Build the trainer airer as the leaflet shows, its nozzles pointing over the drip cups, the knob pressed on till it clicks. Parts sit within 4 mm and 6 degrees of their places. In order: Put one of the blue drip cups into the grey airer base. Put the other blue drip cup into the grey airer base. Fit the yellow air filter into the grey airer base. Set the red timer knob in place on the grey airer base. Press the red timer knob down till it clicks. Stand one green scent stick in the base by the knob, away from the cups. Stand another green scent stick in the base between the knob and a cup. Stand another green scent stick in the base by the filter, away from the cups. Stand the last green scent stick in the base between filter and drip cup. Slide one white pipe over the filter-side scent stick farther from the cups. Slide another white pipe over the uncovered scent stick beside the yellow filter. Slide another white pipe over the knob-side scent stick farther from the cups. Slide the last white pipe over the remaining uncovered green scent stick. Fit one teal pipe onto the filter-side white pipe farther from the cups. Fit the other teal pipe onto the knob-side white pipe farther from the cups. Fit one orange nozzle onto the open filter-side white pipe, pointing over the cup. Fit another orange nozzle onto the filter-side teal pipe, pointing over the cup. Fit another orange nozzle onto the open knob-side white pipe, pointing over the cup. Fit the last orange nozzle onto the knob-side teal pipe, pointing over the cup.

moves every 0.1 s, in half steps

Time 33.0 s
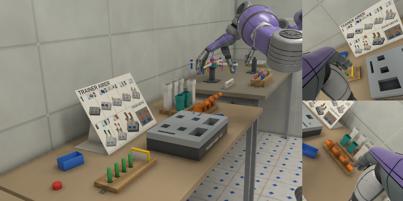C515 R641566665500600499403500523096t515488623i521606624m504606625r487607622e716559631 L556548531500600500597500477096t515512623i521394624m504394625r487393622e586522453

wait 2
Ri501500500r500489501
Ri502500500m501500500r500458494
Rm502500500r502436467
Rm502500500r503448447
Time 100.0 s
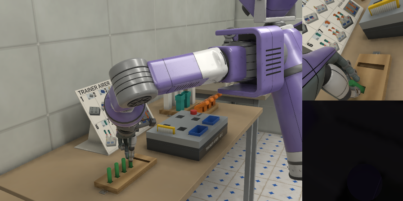C515 R586576624500600500439500420062t515508625i524585626m506585626r490540566e638550591 L475620509500600500522500402009t515466625i524443626m506441626r490460566e487533422

Lt500500499i499507499m500505500
Lt501493498i499504498m500503498r500500499
Lt502486495i498505497m500504497r500500497
Lt502479493i498506497m500505496
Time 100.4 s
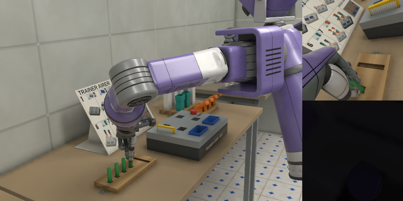C515 R586576624500600500439500420062t515508625i524585626m506585626r490540566e638550591 L475620509500600500522500402006t515465624i524446626m506443625r490460565e487533422

Lt502482493m500507496r500500497
L500488500t502483494i498509496r500500497
L500468500t502484494m499509496r500500497
L501438506r500500497
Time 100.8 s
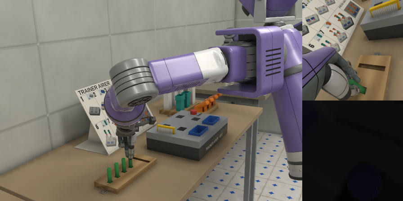C515 R586576624500600500439500420062t515508625i524585626m506585626r490540566e638550591 L475617509500600500522500402004t515463624i525445625m506442625r490460561e488533421

L504410517
L513410546499504497500i497508497r500499497e491482511
L523434582502510494500e470476557
L529458612502514494500
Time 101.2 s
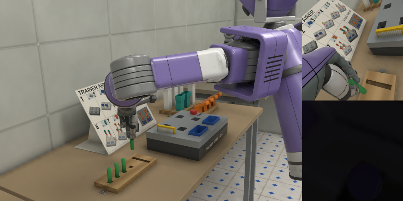C515 R586575624500600500439500420062t515508625i524585626m506585626r490540566e638550591 L478601518502600501519500402004t515463624i524445625m506443625r490459558e486529424

L531476621502514494500t501485495r500499498
L537484622504514493500
L541484620504512493500
L548484620504512493500r500498499e487488618
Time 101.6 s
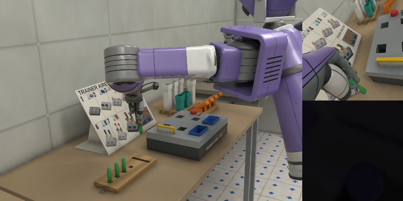C515 R586576624500600500439500420062t515508625i524585626m506585626r490540566e638550591 L486597543507600502509501400004t515463624i524445625m506443625r490458556e480526447

L551482617504514493500e497488615
L557482614504514493500e505492613
L567482610503514495500
L574484603503514495500
